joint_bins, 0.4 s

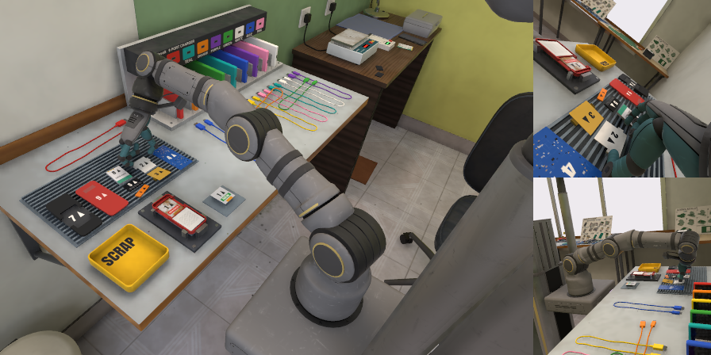R joints 13 63 11 32 26 98 -92, 567 16 22, -17 0 -98, 0 100 0, 29, tips 13 10 91, 13 68 92, 5 36 62. Torso joints 445. Base. Camera 10 416 586, 35 -65 -67, -82 -56 11

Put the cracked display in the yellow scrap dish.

128 127 128 124 128 132 131 84 128 130 128 128 126 128 128 128 128 128 128 128 128
